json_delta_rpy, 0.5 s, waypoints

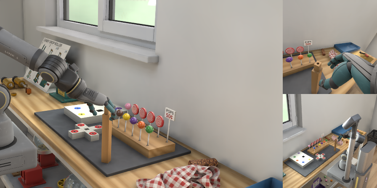R 336 -249 191, 44 31 -84, 58 -81 0, 46, tips 13 10 104, 18 69 105, 3 69 105. Base. Camera -175 -1154 546, 56 78 -26, 82 -57 5

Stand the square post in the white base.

{"arm": {"position": {"x": 25.4, "y": 20.1, "z": -27.2}, "rotation": {"roll": 0.0, "pitch": -0.1, "yaw": 0.5}, "grip": 0.58, "thumb": {"thumb_x": 0.0, "thumb_y": -0.6, "thumb_z": 0.1}, "index": {"index_x": 0.0, "index_y": 0.4, "index_z": 0.2}, "middle": {"middle_x": 0.0, "middle_y": 0.1, "middle_z": 0.0}}, "base": {"forward": 0.1, "left": 0.0, "turn_left": 0.0}}
